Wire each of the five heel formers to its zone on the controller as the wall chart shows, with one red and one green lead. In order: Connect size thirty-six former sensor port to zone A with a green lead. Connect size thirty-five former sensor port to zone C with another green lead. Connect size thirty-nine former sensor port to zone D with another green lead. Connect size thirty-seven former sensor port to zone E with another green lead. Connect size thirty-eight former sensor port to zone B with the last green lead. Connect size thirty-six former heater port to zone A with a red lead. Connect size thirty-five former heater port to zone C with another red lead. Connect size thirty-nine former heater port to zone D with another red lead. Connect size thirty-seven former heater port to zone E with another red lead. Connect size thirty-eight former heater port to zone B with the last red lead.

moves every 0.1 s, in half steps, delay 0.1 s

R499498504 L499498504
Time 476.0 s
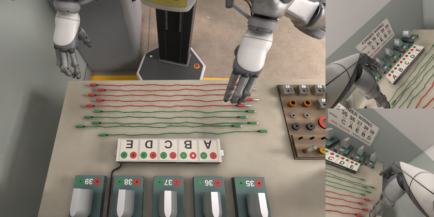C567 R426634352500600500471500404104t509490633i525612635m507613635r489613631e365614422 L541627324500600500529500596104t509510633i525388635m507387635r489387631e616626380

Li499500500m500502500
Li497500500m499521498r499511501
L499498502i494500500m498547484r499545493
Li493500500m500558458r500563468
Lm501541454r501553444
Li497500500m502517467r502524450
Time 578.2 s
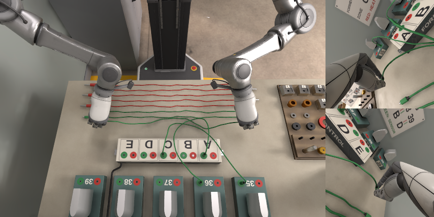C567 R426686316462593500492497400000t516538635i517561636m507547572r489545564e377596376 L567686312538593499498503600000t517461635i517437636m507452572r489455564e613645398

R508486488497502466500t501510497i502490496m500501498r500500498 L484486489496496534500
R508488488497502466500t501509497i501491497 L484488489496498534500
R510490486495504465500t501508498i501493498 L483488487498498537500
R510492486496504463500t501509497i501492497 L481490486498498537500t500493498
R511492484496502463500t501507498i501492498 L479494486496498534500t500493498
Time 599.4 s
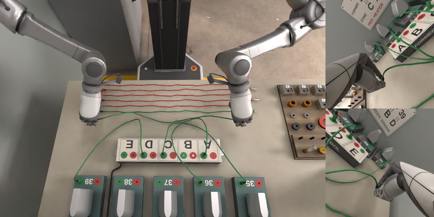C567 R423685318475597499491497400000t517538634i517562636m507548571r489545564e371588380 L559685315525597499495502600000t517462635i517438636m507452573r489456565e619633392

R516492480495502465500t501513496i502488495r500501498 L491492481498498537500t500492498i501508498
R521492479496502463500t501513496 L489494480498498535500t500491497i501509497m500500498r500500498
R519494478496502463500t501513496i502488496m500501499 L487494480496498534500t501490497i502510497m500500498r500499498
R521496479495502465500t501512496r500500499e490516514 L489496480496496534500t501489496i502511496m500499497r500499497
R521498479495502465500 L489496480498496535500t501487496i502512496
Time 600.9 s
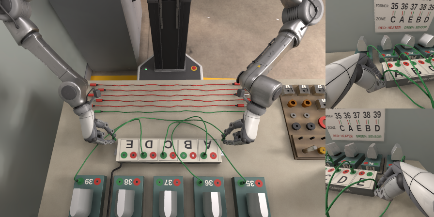C567 R438695302556582490483500401000t517539634i518561636m507549568r489546560e365617396 L549696300444582494488499599000t517461635i517438636m507451569r489454561e619644405

R518504503t501505499i501494498m500499501r500500501 L484504504t500494498i501506498m500501501r500500501
R514500502m500499502r500499502 L487500502t500494498m500501502r500501502
R512498501t501506498m500499503r500499503 L489498503t500494498
R512498501t502508498i501493498 L489498503t500492498i501508498
Rt502509497i501492497m500500501 L489498501t500491498i501509497
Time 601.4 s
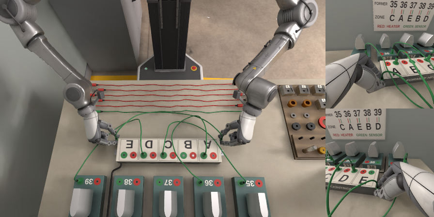C567 R441697302556582490482500402001t516538635i518562636m507548570r489545563e367621396 L546697300444582493487500599000t517462634i517438636m507452570r489455563e617646405

Rt502511497i501491497m500500499r500501499 Lt500490497i502511496m500500499r500499499
R510498503i502489496m500501498r500501498 Lt500489497i502512496m500499498
Rt502512496i502488496 Lt500488496i502513496r500499498
R508496502t502516495i502484495 L493496502499500502500t501484495i503516494
R497490503t503525490i504475489 L503480503t502475490i505525489
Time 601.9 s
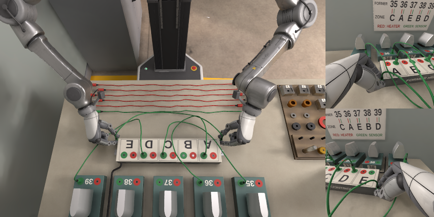C567 R441697302556582489482500402000t517539635i517562636m507549569r489546561e367621396 L546697300444582493487500599000t517461635i517438636m507451569r489454561e617647405

R485478502t504531486i506470485 L514460502499496502500t503469486i506531484
R485460502500496500500t504528488i505473487m500500499r500500499 L516432502500492500500t502472488i505528487
R493444502500492500500t503520493i501480492m500500498 L504412501500490500500t501481493i504520492m500500499r499500499
R499432504500490500500t502515495i502485494e487430482 L483406493500488500500t501484495i503517494
R500428500500490500500t503517494i503484494e489424480 L464416481500486500500t501481493i502520492
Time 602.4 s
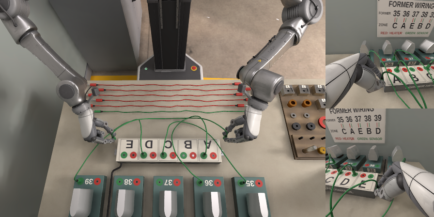C567 R439688302557582492486499401000t517539635i517561636m507549568r489546560e363609395 L547682300444582489481500598000t517460634i520439636m507451568r489454560e620642404

R504430493500490500500t503517494e496426476 L439442468500482500500t502478492i501523490e450506444
R508436486500486500500t502516495i502485494 L421468456500480500500t502474490i502525488
R512452481500480500500i502485494 L414486452500482500500t503471488i503528486
R517468478500476500500t503517494i503483493 L410492451500482500500t503474489i505525488
R520480473500476500500t503516495i503485495 L409492453500482500500t503471488i505527487
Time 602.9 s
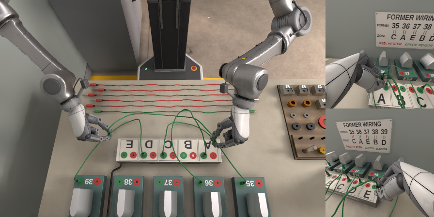C567 R441672299557582500501499400000t517539635i517561636m507549567r489546560e365592387 L529671288446582480465500593000t517461635i518439636m507451568r488454560e600647389

R521486469500476500500t503518494i503484494 L411494454500482500500t503468486i505530485e398504444
R525488470500474500500t503521492i503481492 L412494452498482499500t504468486e397496445
R525490470500474500500t503523491i503477490 L412494452498482499500t504468486
R521498471502476501500t504526489i505475488 L411494454498484499500t503469486
R518506474499480502500t504529488i504472487 L413496454498484499500t503469486
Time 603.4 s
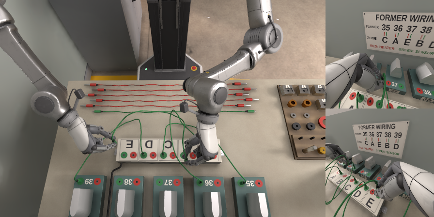C567 R446669291557582512522499402000t517539635i518561636m507549567r489546560e374585376 L507669275450582472451499587000t517461635i518439636m507451568r488454560e578647377

R514522479499486502500t505531486i504469484 L423510457500484500500t503469486e394474463
R510538486499492502500t504529488i505473487 L434528462500484500500t504468485i505531484e403472474
R507542491500496500500t505530487i506471486 L454546472498488499500t504468485e420482488
R506540495500498500500t504528488i505472487 L474558482498492499500t504468485
R504534499t505530487i506471486 L490558491t504468485
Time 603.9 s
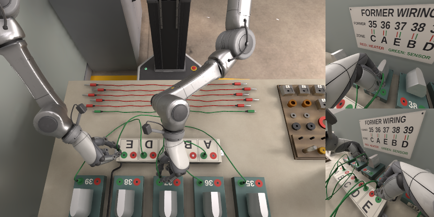C567 R449678285554582520534500406000t517539635i517561636m507549567r489546560e386592368 L486677263454582465439500579000t517460634i518439636m507451568r488454560e549642370

R503528503t504527489i505474488 L499550498500498500500t504468485
R503522503t503520493i503481492r500501499 L502542501500498500500t504468485
R503518503t503515495i503485495 L501532502t503471488i504528487
R501510502 L503518503t502479493i503520492m500500499
Lt502484495i502516494
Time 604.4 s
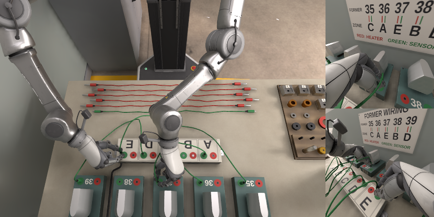C567 R449685285554582520534500406000t517539635i517562636m507549567r489547560e388597368 L485689262455582465438500578000t517460634i519439636m507451568r488454560e544643372

Ri502484494 Lt502484495
Lt502484494
Lt502483494
R501498502500498500500 Lt502483494m500500501
L503498503t502483494
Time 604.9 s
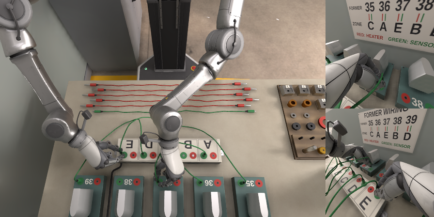C567 R449686285554582520535500406000t517539635i517561636m507549567r489547559e388597368 L485689262455582465438500578000t517461635i518439636m507451567r488454560e544643372

L505496504t502483494
Lt502483494
R503496505 Lt502483494
Lt502483494
Lt502483494
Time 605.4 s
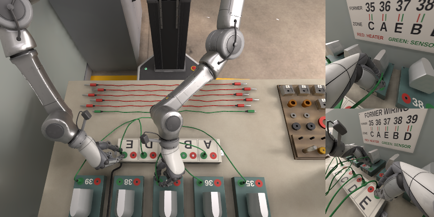C567 R449686285554582520535500406000t517539635i517561636m507549567r489547559e388597368 L485689262455582465438500578000t517461635i518439636m507451568r488454560e545643372

R501498502 Lt502483494
R501500502499500498500 L503500503504500501500t502483494
R501502502499500496500 L503502503506500500500t502483494
R501504502 L503504503504500499500t502483494
R503506503499500498500 L503504503502500501500t502483494
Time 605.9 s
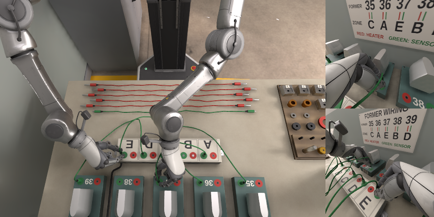C567 R449686285555581520535499406000t517539635i517561636m507549567r489547559e388599368 L485690262455583467438498578000t517461635i518439636m507451568r488454560e544643372

R503506503 L501506502502500501500t502483494
R503506503 L501506502t502483494
R501506504 L501506504t502483494
R501506504 L503506505t502483494
R501506502 L503506503t502483494
